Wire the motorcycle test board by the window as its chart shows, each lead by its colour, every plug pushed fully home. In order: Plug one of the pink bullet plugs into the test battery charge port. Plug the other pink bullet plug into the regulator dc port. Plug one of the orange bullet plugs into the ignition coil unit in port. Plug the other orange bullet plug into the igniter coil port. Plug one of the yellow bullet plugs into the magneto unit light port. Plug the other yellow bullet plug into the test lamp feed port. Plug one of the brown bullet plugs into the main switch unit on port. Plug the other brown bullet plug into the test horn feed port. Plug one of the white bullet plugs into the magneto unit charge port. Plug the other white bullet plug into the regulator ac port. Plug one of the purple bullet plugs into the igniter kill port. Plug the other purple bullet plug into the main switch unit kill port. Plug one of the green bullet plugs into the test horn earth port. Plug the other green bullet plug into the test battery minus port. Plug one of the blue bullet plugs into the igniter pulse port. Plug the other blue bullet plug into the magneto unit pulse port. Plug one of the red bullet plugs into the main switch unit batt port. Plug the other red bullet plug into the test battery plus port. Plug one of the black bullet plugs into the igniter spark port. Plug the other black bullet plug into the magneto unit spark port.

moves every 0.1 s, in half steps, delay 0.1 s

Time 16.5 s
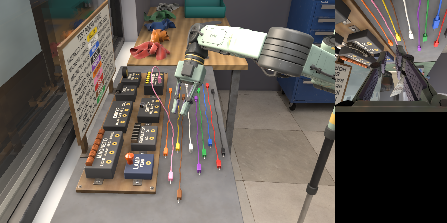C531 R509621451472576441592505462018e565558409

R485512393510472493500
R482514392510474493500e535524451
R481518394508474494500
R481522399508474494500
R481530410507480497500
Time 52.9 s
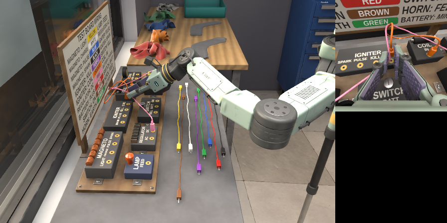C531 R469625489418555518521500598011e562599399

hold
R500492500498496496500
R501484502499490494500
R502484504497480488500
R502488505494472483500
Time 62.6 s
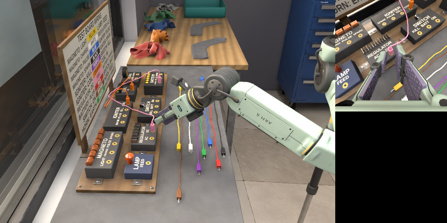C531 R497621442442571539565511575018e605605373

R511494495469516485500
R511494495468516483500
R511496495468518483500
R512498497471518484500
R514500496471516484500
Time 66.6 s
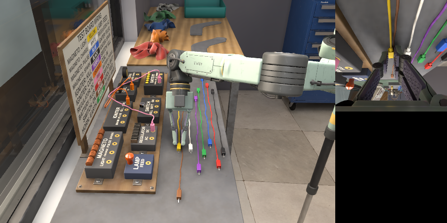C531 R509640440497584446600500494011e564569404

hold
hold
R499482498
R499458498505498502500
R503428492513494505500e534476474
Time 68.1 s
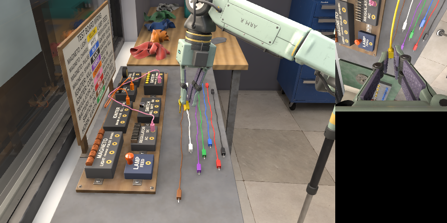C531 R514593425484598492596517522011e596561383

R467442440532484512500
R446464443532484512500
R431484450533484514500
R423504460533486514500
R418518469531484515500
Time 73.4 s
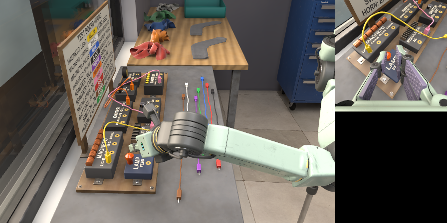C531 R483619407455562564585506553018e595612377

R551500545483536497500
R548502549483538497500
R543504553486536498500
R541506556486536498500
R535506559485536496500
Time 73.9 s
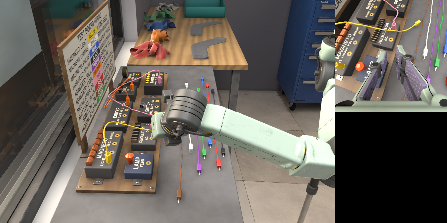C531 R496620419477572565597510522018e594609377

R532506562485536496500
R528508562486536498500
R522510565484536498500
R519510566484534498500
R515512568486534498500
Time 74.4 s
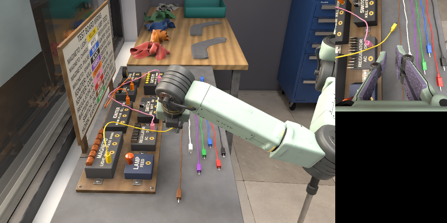C531 R504622436500582558599509488018e586605381

R511512568486534498500
R504514568486534498500e446476537
R502518569486534498500e448458536
R498526569488528499500e451466537
R495534562490522498500
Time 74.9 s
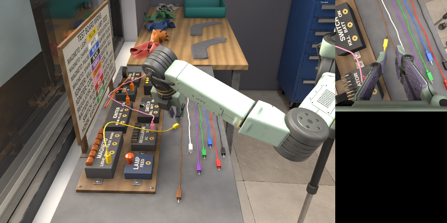C531 R507626456519589541589502454018e570596391

R495532542
R497528517498504501500
R499516503
R500506500
hold
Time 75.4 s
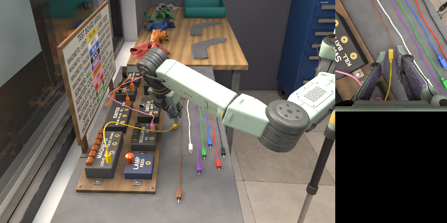C531 R506633464523590536585500447018e566598395

hold
R500512500
R500524500
R500528500
R500524500
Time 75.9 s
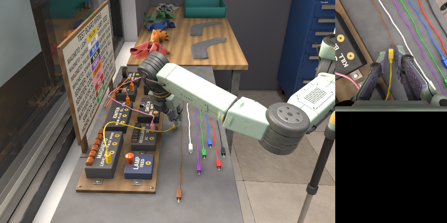C531 R506637464523590537585500447018e567600394

R501520502
R501514502
R500508500
hold
hold
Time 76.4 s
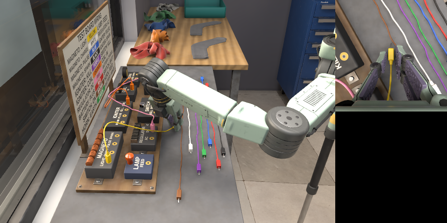C531 R506640464523590537585500447018e567602394

R500500500498498501482
hold
R500500500500500500500
hold
hold
hold
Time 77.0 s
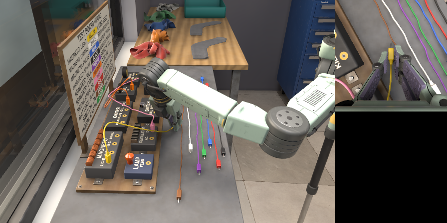C531 R506640464523590536585500448012e567602394

hold
hold
R499480498499500503500
R499460494494502505500
R494448483484504514500
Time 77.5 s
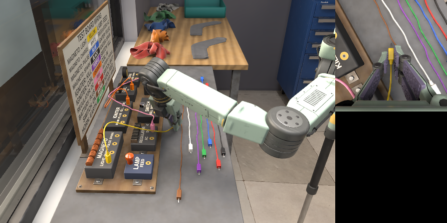C531 R506639464522591536585500448011e567601394

R490452474479508521500
R489460466475508522500
R489468461473508523500
R487472457472508526500
R485476456472508526500
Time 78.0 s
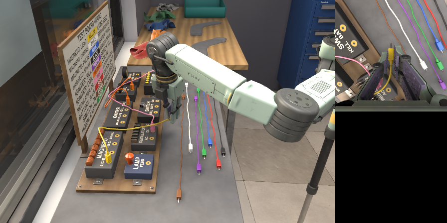C531 R504627456507598517581504442011e569588393

R485482456473508523500
R486484454473508523500
R486486454472508526500
R486488454472508526500
R486492454474510525500
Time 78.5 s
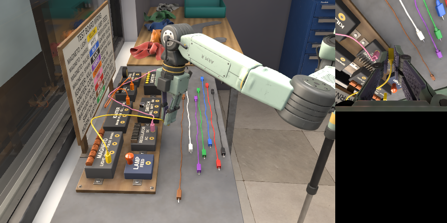C531 R499622443482598489575506434011e576577389

R485494452474508525500
R485496452472508526500
R483498453472508526500
R484500450472508526500
R484500450474508525500
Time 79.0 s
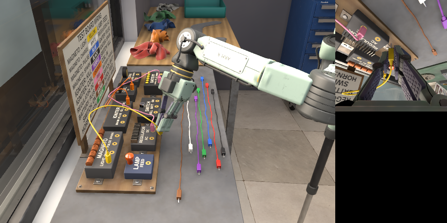C531 R495621430459585468568505427011e584573385

R485502452474510525500
R484506450473508523500
R483510446475508522500
R483514448480506520500
R489520466488504512500
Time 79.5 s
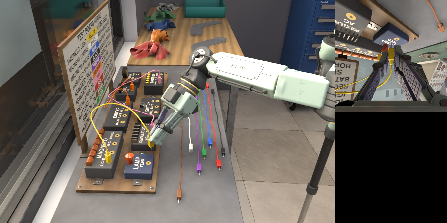C531 R491622418441567454562501421011e590572382

R496524486e502520495
R499518498
hold
hold
hold
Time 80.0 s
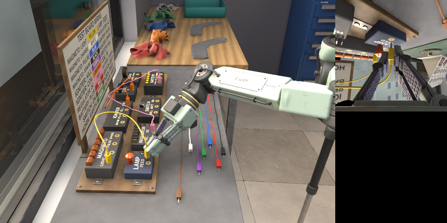C531 R490626413437561452560500420011e592575380

R502506499501500502500
R503510501
R501514502
R500514500
R499518498
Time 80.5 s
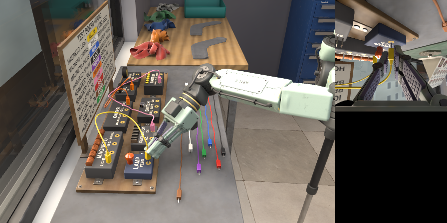C531 R490628413437561452560500420011e592576380

R499524498501500497500
R497530499503500497500
R497532499
R497530499
R499522498502500495500
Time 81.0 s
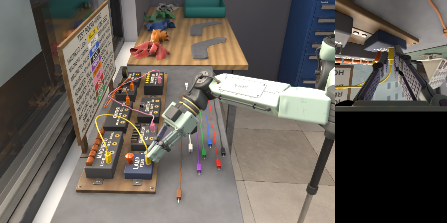C531 R490632413436560452560501420011e592579379

hold
hold
R500514500501500497500
R501506502499500498510
R500504500501500497507
R500502500
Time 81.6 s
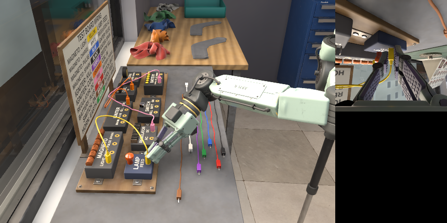C531 R490632413436559451561500420011e591578380

hold
R501498502500500500500
hold
hold
hold
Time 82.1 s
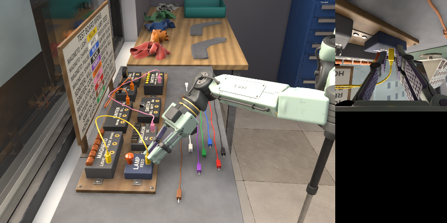C531 R490632413436560452561500420018e591578380

hold
R512486508
R524470520502500499500
R531464545509496496500
R532470567516490491500e471490518
R527480575522488486500
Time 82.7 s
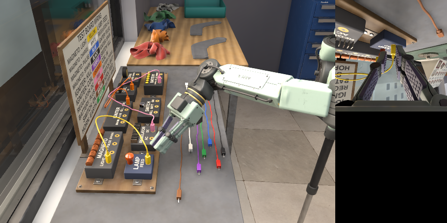C531 R495626420438563453562503422018e592575380

R523488575528486483500
R519492572529484482500
R517496571529484482500
R515498572530484484500
R515498572532484483500
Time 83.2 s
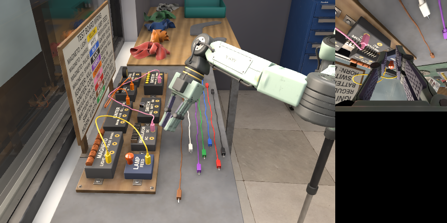C531 R501623440454582465573512433018e581575386

R514500570529486482500e460522524
R514500570529486482500e462524523
R514500570530486484500e469514523
R513502569530484484500e479492521
R513502569530486484500e480494520
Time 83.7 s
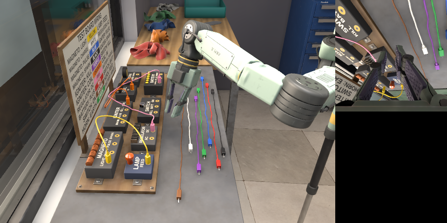C531 R505623460473595486584517449018e570579394

R514502570529486482500
R513504569529486482500
R513506569530486484500
R514506570532484483500
R514506570532484483500
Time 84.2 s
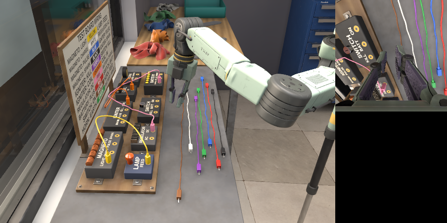C531 R509624479488599511593515466018e564584399

R513508569530486484500
R513510569530486484500
R514510570530484484500
R515510568530484484500
R515510568530486484500
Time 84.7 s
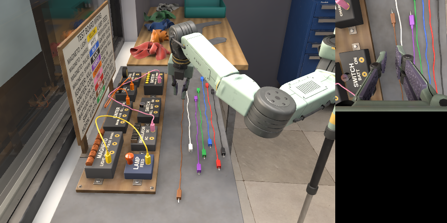C531 R512626496498594534598509482018e560592402

R514514570530486484500
R514520570525488487500
R515524568517492490500
R510524546509496496500
R505524522
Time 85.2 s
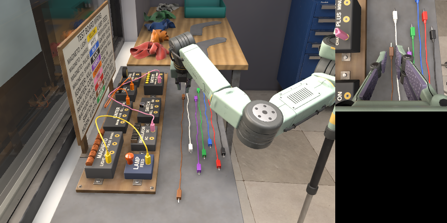C531 R515631514504584553600500493018e557604406

R502514505
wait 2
R500500500
R500502500
R500514500
R498524501500498500500
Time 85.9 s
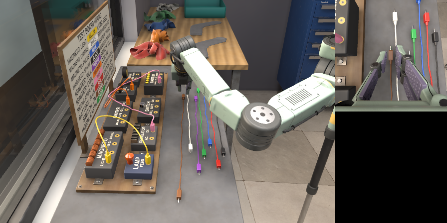C531 R516634516504584554600500493018e557606407

R498526501
R500524500
R501520497
R499514498
R500508500
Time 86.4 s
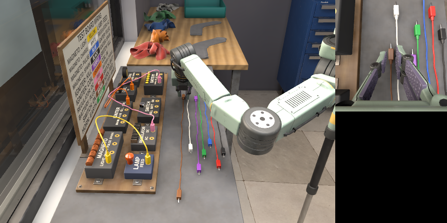C531 R516640516503584554600500494018e558609406

hold
R500506500500500500482
hold
hold
hold
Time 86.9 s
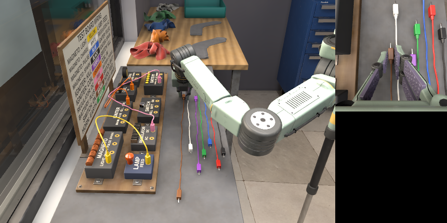C531 R516640516504584554600500494012e558610406

hold
hold
hold
hold
R497486499497502503500
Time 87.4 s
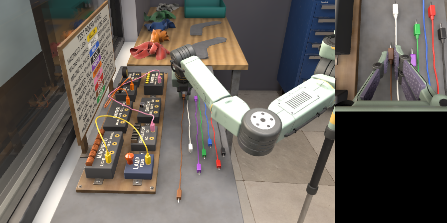C531 R516640516504584554600499494011e558610406

R499468498492504506500
R505458498485510511500
R511458495476514515500
R514462492472516517500
R514468487471518518500
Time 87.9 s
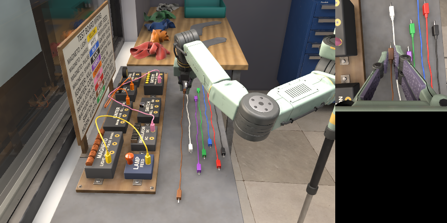C531 R517632515500591543599507486011e555600408

R513470485471518519500
R512470484471516519500
R512474482472516517500
R508476479472518517500e497454519
R503478477472518517500
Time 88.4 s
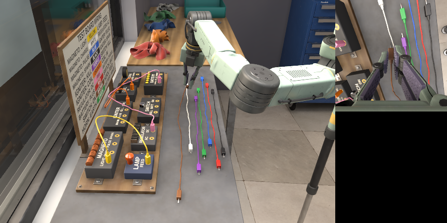C531 R521624510488598519593517467011e553583413

R498480477473516519500
R494482476471516519500
R488486477471516519500
R483490481471516518500
R477492484471516518500
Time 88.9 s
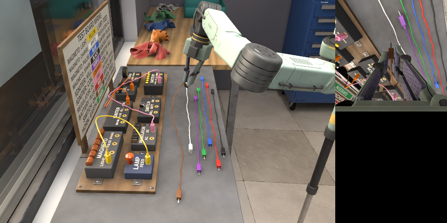C531 R519619504473596496583521448011e553571418

R474494485473516519500
R473498488473518519500
R472500491471518519500
R471500493471516519500
R471502493471516519500
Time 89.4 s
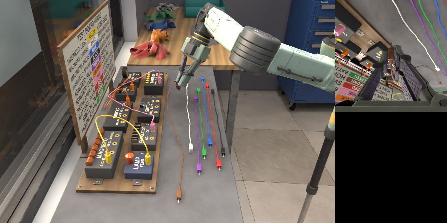C531 R512618501455587478570518431011e553563424

R469504494471518519500
R470504496473518519500
R470504496473516519500e494492525
R470506496473516519500e488508523
R468510497473516519500e484520518
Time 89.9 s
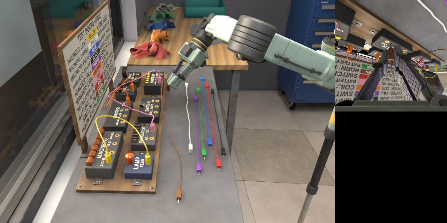C531 R504619499437570465555509417011e552558432

R463512495475516518500e488514518
R459512492476514515500e494504516
R474518496486510508500e496506511
R491522500495504504500
R499516498
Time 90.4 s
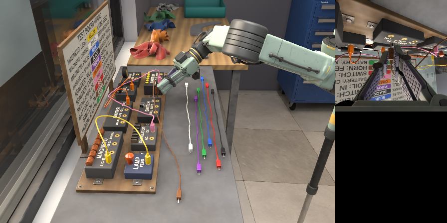C531 R495624498425554461545499411011e549562437

hold
hold
hold
R500506500
R501510502498500501500
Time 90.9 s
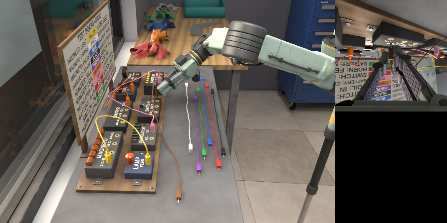C531 R495625498425554461545499411011e549562436

R501512502
R500514500
R499518498502500499500
R500522500503500497500
R497530499
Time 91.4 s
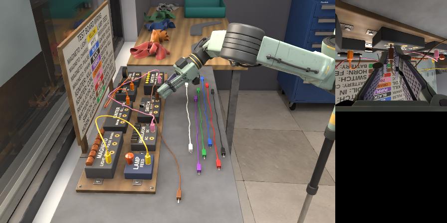C531 R495629498425554461545499411011e548564437

R497532499
R497530499502500495500
hold
hold
R499514498500500496500
R500506500499500498510
